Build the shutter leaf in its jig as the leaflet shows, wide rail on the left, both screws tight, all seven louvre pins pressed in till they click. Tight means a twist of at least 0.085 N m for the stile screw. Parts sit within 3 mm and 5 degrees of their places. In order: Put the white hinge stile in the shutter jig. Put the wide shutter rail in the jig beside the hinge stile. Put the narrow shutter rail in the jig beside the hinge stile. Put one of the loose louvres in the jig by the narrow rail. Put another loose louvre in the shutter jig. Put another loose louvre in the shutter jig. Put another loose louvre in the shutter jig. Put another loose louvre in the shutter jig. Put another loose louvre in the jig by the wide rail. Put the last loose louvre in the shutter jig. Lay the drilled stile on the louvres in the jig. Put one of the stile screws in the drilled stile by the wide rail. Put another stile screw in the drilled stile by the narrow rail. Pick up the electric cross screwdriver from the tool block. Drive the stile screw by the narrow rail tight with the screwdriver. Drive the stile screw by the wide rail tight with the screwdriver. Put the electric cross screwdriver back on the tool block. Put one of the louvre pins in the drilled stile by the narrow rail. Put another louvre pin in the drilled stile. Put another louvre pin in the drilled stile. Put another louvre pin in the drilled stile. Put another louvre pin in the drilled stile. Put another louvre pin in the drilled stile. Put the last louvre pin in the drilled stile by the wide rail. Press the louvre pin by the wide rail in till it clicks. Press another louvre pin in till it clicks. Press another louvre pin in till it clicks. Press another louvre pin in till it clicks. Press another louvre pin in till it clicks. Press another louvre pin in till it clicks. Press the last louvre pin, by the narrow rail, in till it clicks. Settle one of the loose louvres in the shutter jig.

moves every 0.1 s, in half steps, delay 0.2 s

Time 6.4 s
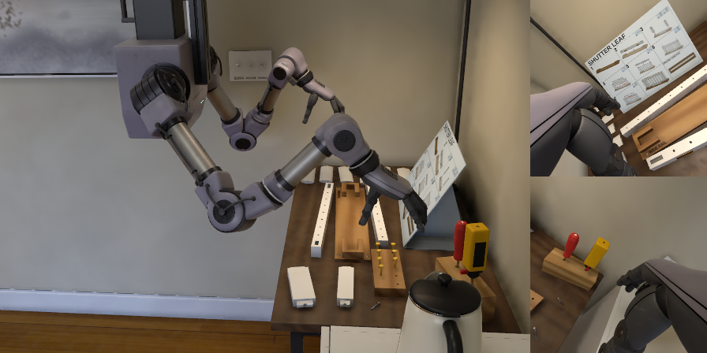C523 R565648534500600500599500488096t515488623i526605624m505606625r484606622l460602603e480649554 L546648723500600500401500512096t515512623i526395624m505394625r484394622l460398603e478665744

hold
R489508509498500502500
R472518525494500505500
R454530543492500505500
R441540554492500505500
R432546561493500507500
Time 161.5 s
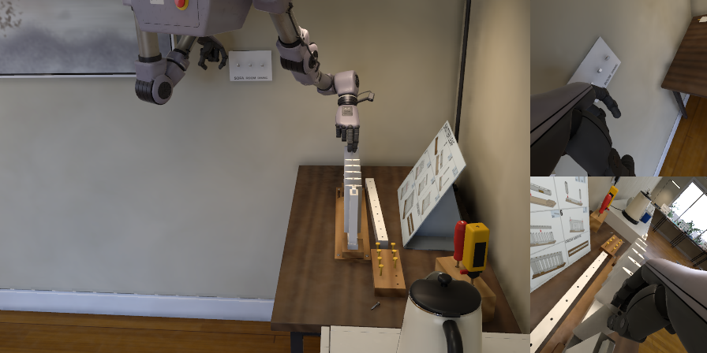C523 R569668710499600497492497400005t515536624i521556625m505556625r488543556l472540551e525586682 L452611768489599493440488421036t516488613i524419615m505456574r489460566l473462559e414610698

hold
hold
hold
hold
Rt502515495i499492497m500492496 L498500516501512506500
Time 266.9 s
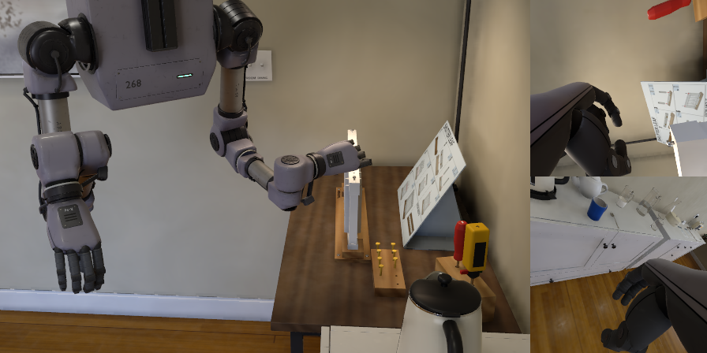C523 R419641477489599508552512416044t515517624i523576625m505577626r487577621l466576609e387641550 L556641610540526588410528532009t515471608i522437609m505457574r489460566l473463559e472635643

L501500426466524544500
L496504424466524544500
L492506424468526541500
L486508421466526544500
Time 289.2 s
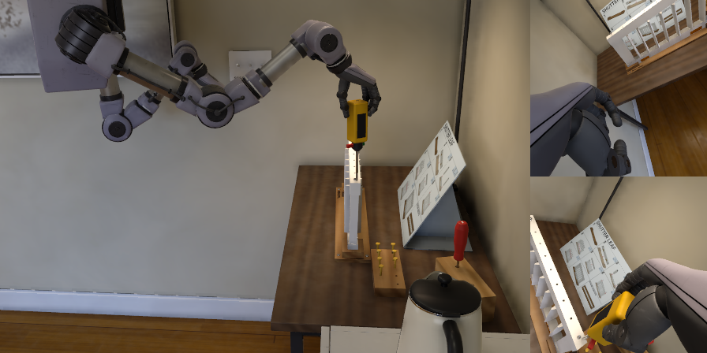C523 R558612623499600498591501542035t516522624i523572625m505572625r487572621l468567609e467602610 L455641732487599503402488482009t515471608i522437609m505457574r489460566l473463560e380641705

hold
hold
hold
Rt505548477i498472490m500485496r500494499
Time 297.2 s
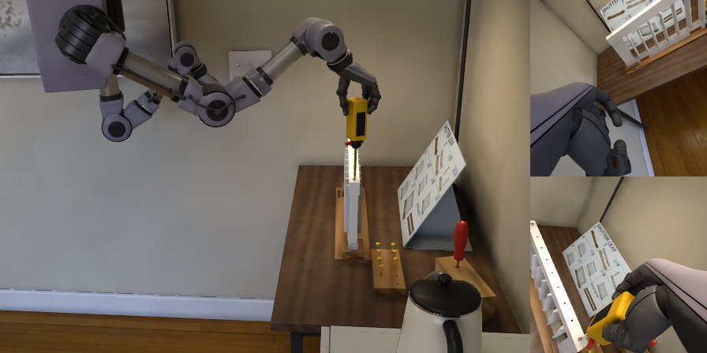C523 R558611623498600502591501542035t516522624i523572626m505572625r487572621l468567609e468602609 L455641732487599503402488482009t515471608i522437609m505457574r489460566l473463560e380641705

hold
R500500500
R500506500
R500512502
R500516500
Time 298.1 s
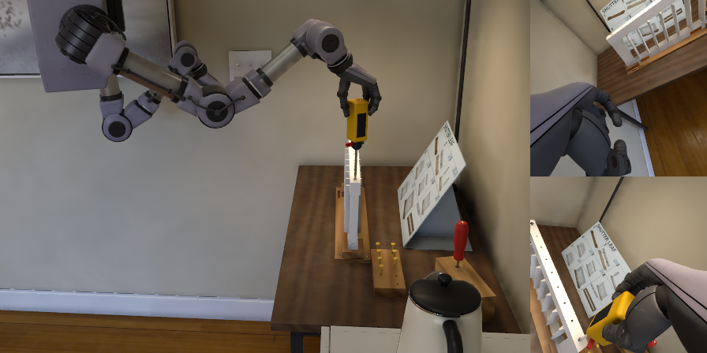C523 R558612623499600502591500542035t516522624i523572625m505572625r487572621l468567609e467602609 L455641732487599503402488482009t515471608i522437609m505457574r489460566l473463560e380640705

R496518500
hold
hold
R496516498
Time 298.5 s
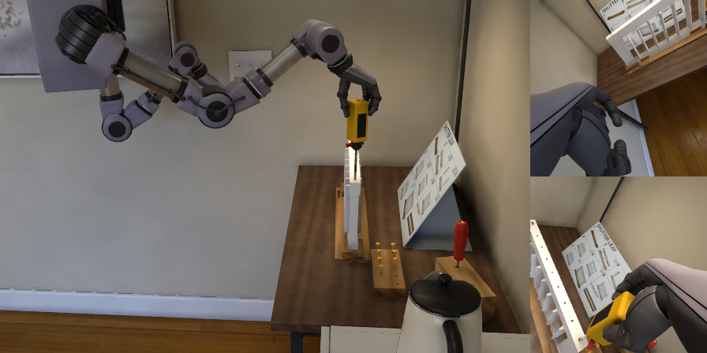C523 R558612623499600502591500543035t515522624i523572625m505572625r487573621l468567609e467602609 L455641732487599503402488482009t515471608i522437609m505457574r489460566l473463560e380641705

Rr500492498
hold
R496518498t514548478i498475491r500490498
Rt518548478i498477492r500490498
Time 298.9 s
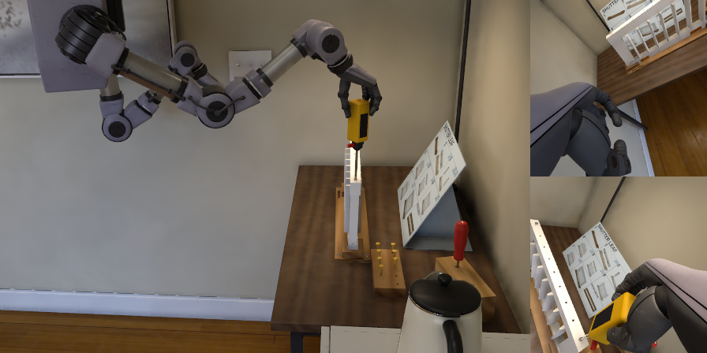C523 R558612623499600502590500543035t508522623i523570625m505573625r487576622l468567609e467602609 L455641732487599503402488482009t515471608i522437609m505457574r489460566l473463560e380641705

Rt521549478r500490498
hold
R496518498500506502500t521549477r499490498
Rt521549477r499490498
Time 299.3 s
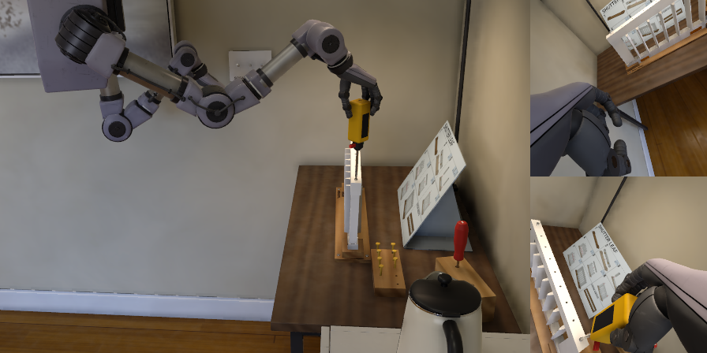C523 R558612623499600501590500544035t505522623i522569625m505574625r486578622l468567609e467602609 L455641732487599503402488482009t515471608i522437609m505457574r489460566l473463560e380641705

Rt522549476r499490498
Rr499490498
Rt522550476r499491498
Rr499491499
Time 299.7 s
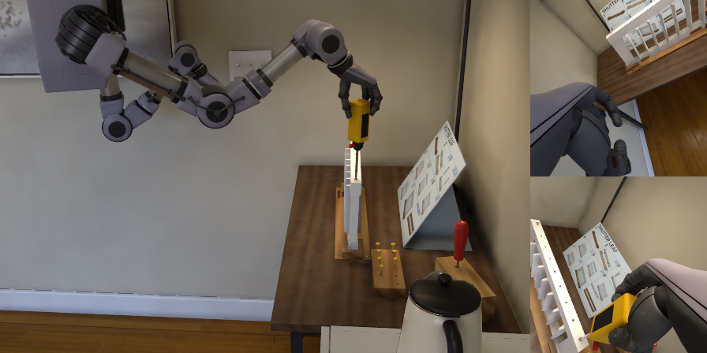C523 R558612623499600501590500544035t507521623i522569625m505573625r487577621l468567609e467602609 L455641732487599503402488482009t515471608i522437609m505457574r489460566l473463560e380641705

Rt521550476r499491499
Rr499492499
R496516500t520550475m499483495r499491498
Rr499492498
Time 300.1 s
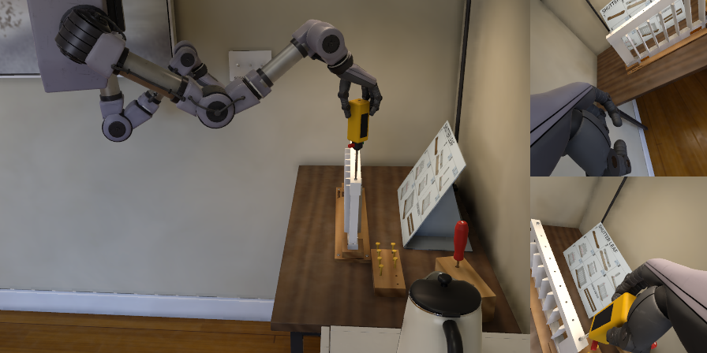C523 R558612623499600501590500544035t510521624i523569625m505573625r487576621l468567609e467602609 L455641732487599503402488482009t515471608i522437609m505457574r489460566l473463560e380641705

R496518500m499484495r499492498
Ri498475491m499484495r499493499
Rm499484495r499493499
Rm499484495r499493499
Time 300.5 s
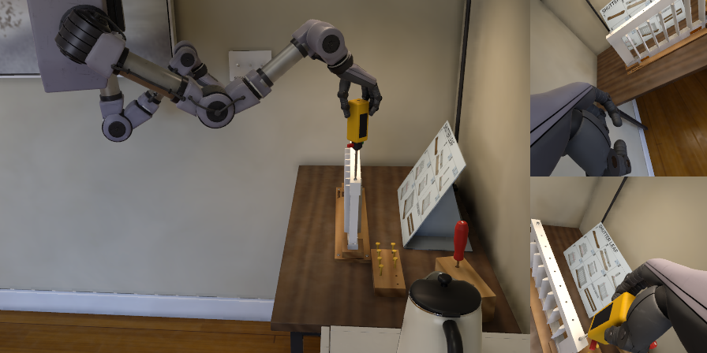C523 R558612623499600501590500544035t512521624i523570625m505573625r487575621l468567609e467602609 L455641732487599503402488482009t515471608i522437609m505457574r489460566l473463559e380641705

Rm499484495r499493499
Rm499484495r499493499
Rm499484495r499493499
Rm499484495r499493499
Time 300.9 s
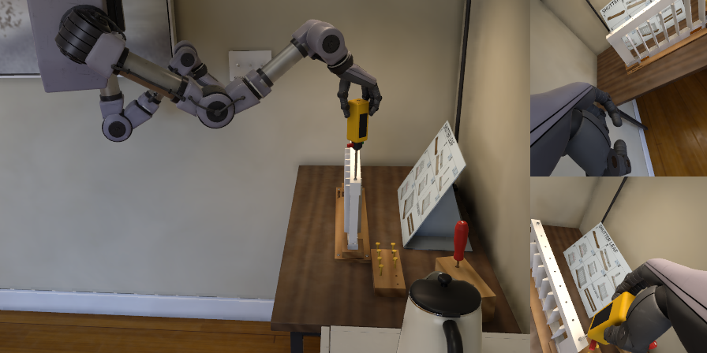C523 R558612623499600501590500544035t513521624i523570625m505573625r487575621l468567609e467602609 L455641732487599503402488482009t515471608i522437609m505457574r489460566l473463560e380641705

Rm499484495r499492499
Rm499484495r499492498
Rm499484495r499492498
Rm499484495r499492498
Rm499484495r499493499
R496516500500502502500m499484495r499493499
R496514498500494502500m499484495r499493499
R496512498500488500500m499484495r499493499
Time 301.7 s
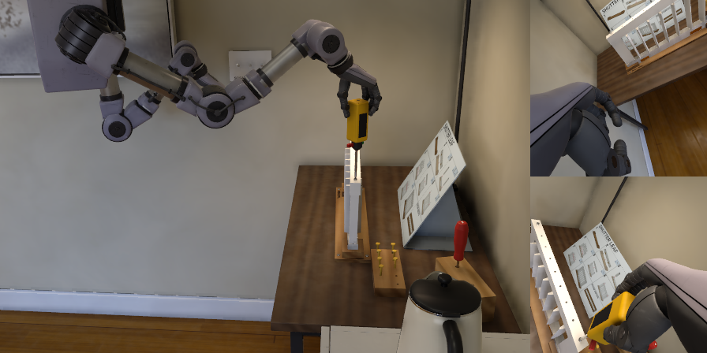C523 R558612623499600501590500544035t514521624i523571625m505573625r487574621l468567609e467602609 L455641732487599503402488482009t515471608i522437609m505457574r489460566l473463560e380641705

R496510498500482500500m499484495r499493499
R496508498500478502500t513549476m499484495r499493499
R496506498500474502500i498472490m499485495r499494499
R496504498500474502500t508548476m499486495r499494499
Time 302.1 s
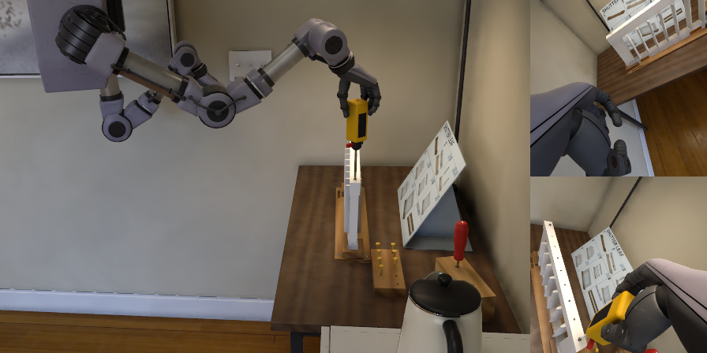C523 R558612623499600501584500555035t519522624i523572625m505572625r487572621l468567609e469601606 L455641732487599503402488482009t515471608i522437609m505457574r489460566l473463560e380641705

R496502500500478500500t505548477r499495499
R498500500500480500500m499487496r499496499
R498498498502482500500t501547477i498470489m499487496r499497499
R500498498502488502500t499547477r499497500
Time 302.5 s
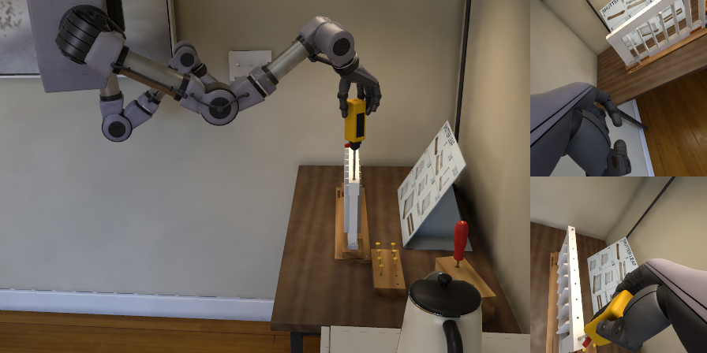C523 R557612622498600501571501570034t526522624i523573625m505570625r487567621l468567609e471599603 L455641732487599503402488482009t515471608i522437609m505457574r489460566l473463560e380641705

hold
Rt498546478r499498500
R500498500t497546477r499496499
hold
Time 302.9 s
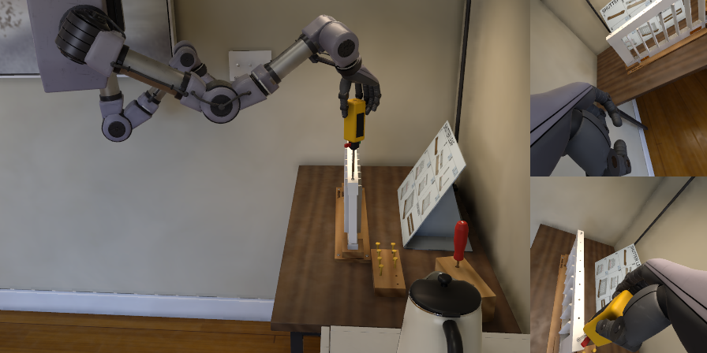C523 R557612622498600501564500577034t526523624i523574625m505570625r488566621l468567609e472597602 L455641732487599503402488482009t515471608i522437609m505457574r489460566l473463560e380641705

R500496500
R500492500t498547477r499495499
R500490500
R500488500
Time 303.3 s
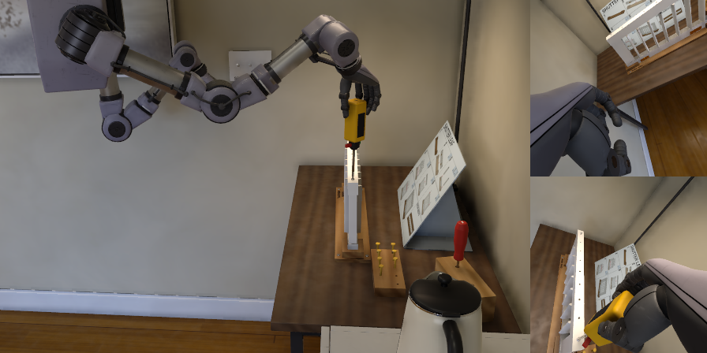C523 R557612622498600501564501577034t523522624i523573625m505571626r487568621l468567609e472597602 L455641732487599503402488482009t515471608i522437609m505457574r489460566l473463560e380641705

R500490500t500547478i498470490r500492498
hold
hold
hold
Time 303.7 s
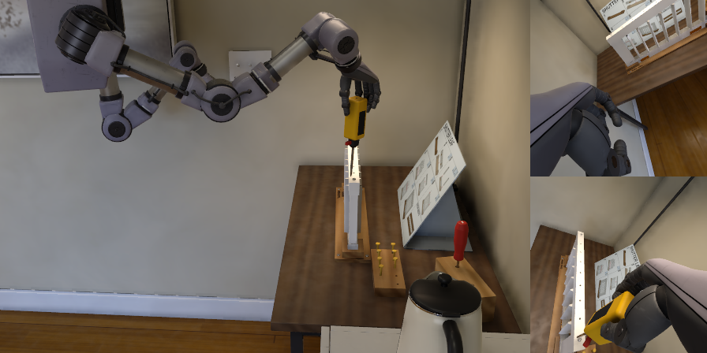C523 R557610622498600501564500577035t519522624i523573625m505572626r487570622l468567609e472596602 L455641732487599503402488482009t515471608i522437609m505457574r489460566l473463560e380641705

R502482500
R504466502498504500500i498472490r500491497
R511460509498514498500
R518466518498522500500
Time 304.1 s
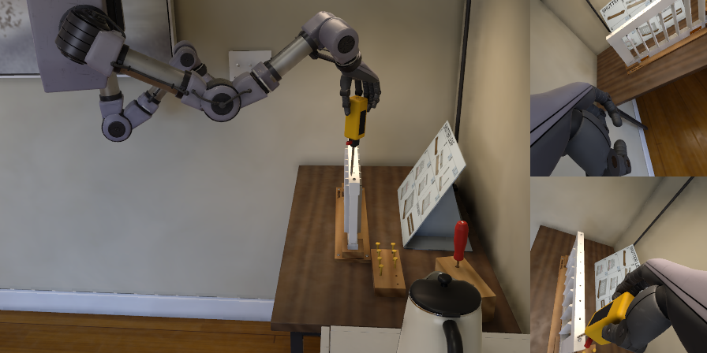C523 R557609622497600501564501577035t516522624i523572625m505572626r487571622l468567609e473596602 L455641732487599503402488482009t515471608i522437609m505457574r489460566l473463560e380641705

R525478526498530500500
R529488531500534498500
R527496531500532498500
R520498524498526498500
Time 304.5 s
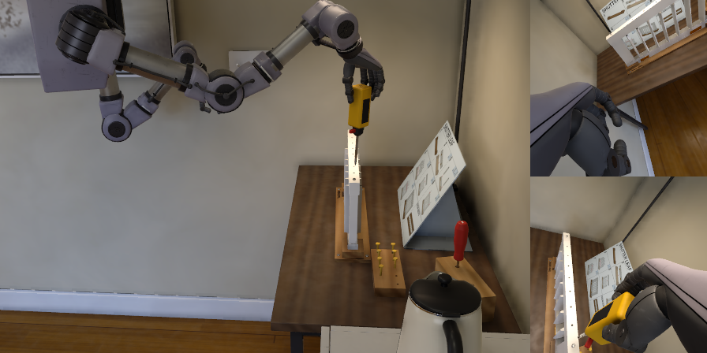C523 R560602625498600500575502566035t516522624i523572625m505572626r487571622l468567609e474591607 L455641732487599503402488482009t515471608i522437609m505457574r489460566l473463560e380641705

R514498515498516498500
R505500506
hold
hold
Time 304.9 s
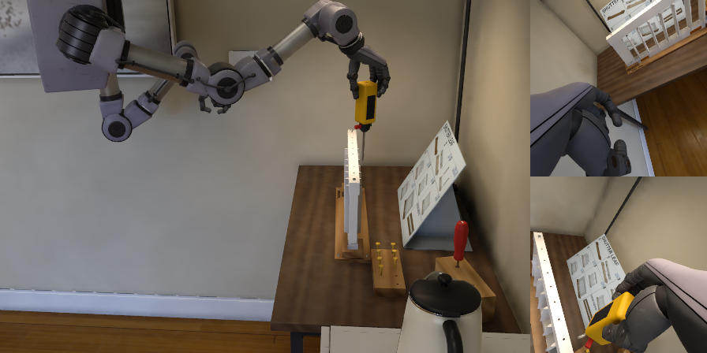C523 R565602631498600500586501551035t516522624i523572625m505572626r487571622l468567609e474589613 L455641732487599503402488482009t515471608i522437609m505457574r489460566l473463560e380641705

B501500501
B503501508
B507502522
B512504538
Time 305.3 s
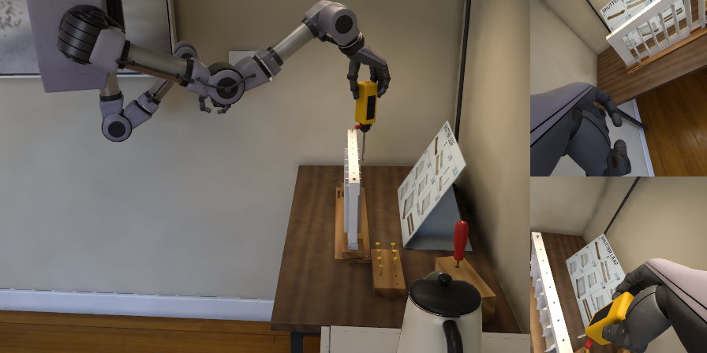C523 R565602631499600500586501551035t516522624i523572625m505572626r487571622l468567609e474589613 L455641732487599503403488481009t515471608i522437609m505457574r489460566l473463560e380641705

B517506552
B520507563
B521508568
B522508571
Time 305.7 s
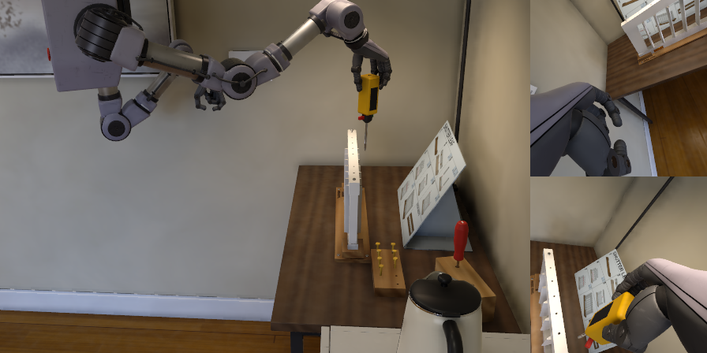C523 R570602657499600500579501561035t516522624i523572625m505572626r487571622l468567609e481589625 L449641744487599501406488470009t515471608i522437609m505457574r489460566l473463560e378641708

B522508571
B521508566
B518507557
B513505543
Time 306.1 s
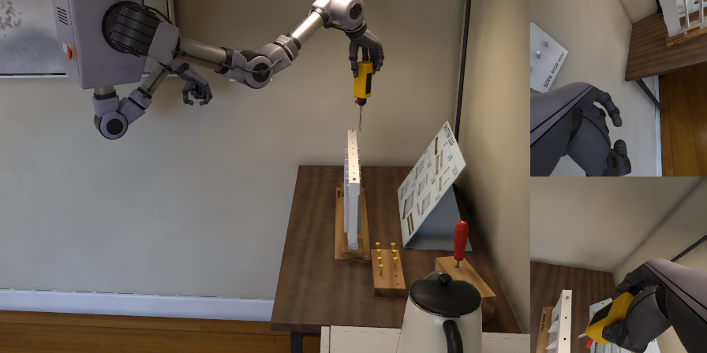C523 R572602702499600500565501576035t516522624i523572625m505572626r487571622l468567609e491589652 L435641762487599498414488451009t515471608i522437609m505457574r489460566l473463560e373641712

B508503529
Rt503547478i498473491r500491497 B504501513
hold
hold
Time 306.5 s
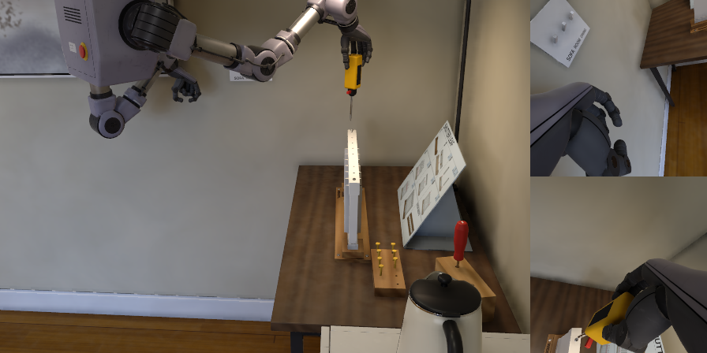C523 R568602727499600499556501583035t516522624i523572625m505572626r487571622l468567609e494588671 L425641771487599497420488441009t515471608i522437609m505457574r489460566l473463559e369641714

Rm500484494r500491497
hold
Rr500491497
Rr500492498
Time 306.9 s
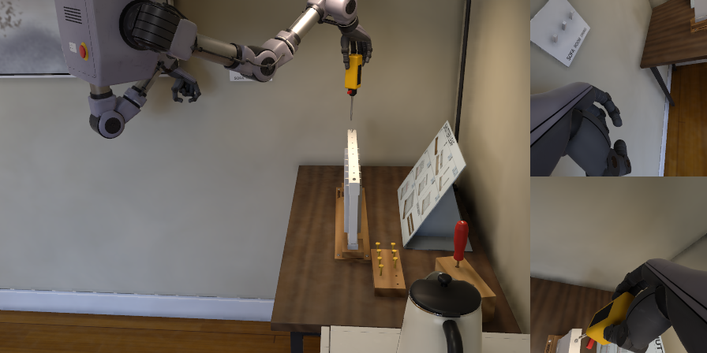C523 R569602727499600500556501583035t514522624i523572625m505573626r487573622l468567609e494589671 L426641771487599497420488441009t515471608i522437609m505457574r489460566l473463560e369641714

hold
hold
R502512498
R502524498
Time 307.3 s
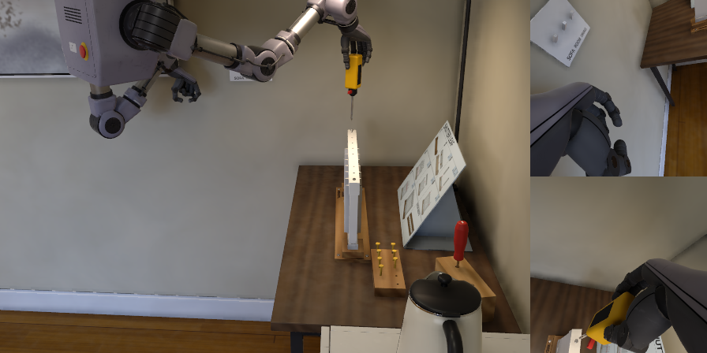C523 R569602727499600500556501583035t514522624i523572625m505573626r487573621l468567609e494589672 L426641771487599497420488441009t515471608i522437609m505457574r489460566l473463560e369641714

R502526496500502502500
R502516498
R502510500t507547478r500492498
R500506500
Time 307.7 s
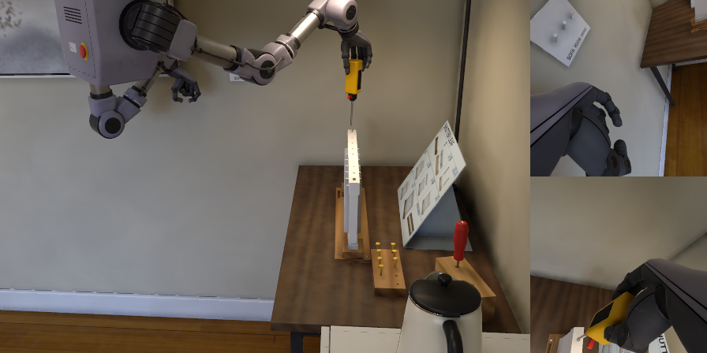C523 R569606726498600500556501583035t513522624i523572625m505573626r487573621l468567609e494591671 L426641771487599497420488441009t515471608i522437609m505457574r489460566l473463560e369641714

R500502500
hold
hold
R500498500500500498500
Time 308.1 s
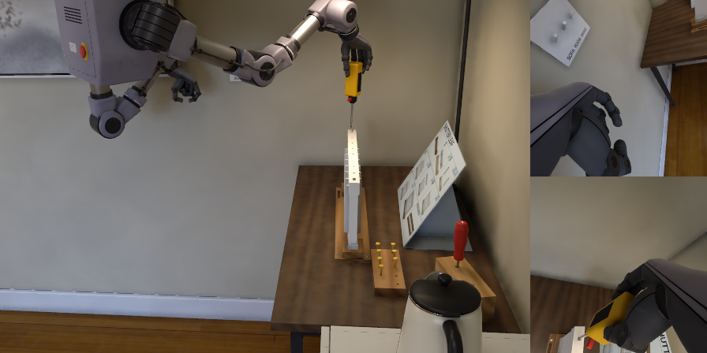C523 R569608726498600500556501583035t514522624i523572625m505573626r487573621l468567609e494592670 L426641771487599497420488441009t515471608i522437609m505457574r489460566l473463560e369641714

R498502500500500496500
R496504500500500496500
R496506500500500496500
R500508500t507547478r499492498
R500510500
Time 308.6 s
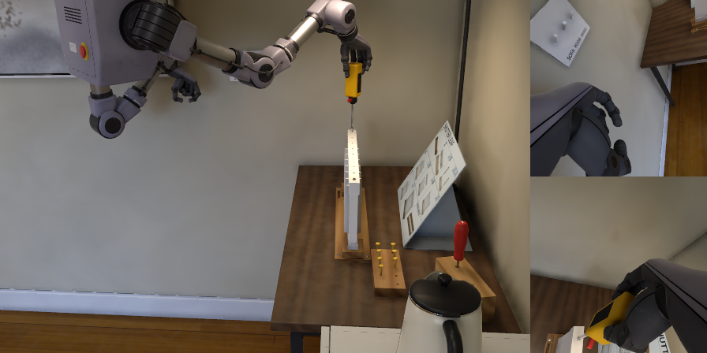C523 R568609726500600500557500582035t514522624i523572625m505573626r487573621l468567609e493593670 L426641771487599497420488441009t515471608i522437609m505457574r489460566l473463560e369641714

hold
hold
hold
R500506500
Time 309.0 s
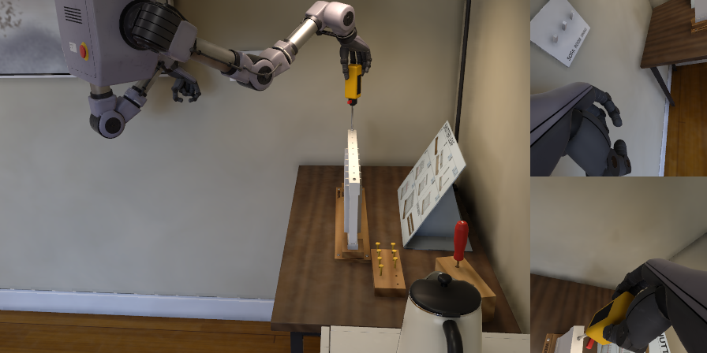C523 R568610726501600500557500582035t515522624i523572625m505573626r487573621l468567609e492595670 L426641771487599497420488441009t515471608i522437609m505457574r489460566l473463560e369641714

R500508500
R500512498r499492498
R500514498r499492498
Rr499493498
R498514498r499493498
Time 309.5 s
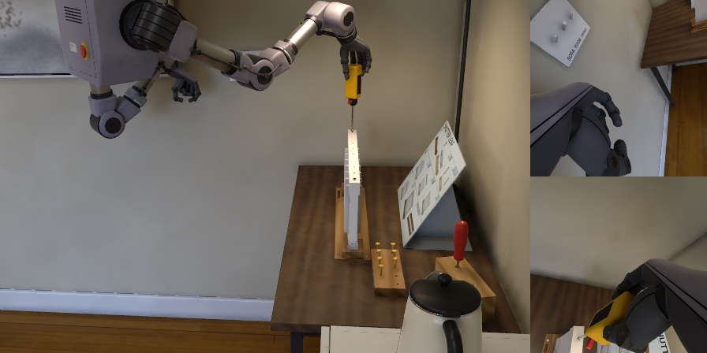C523 R569610726501600500557499582035t515522624i523572625m505572626r487573621l468567609e492595670 L426641771487599497420488441009t515471608i522437609m505457574r489460566l473463560e369641714

Rr499493498
R498516498r499493498
Rr499493498
Rr499493499
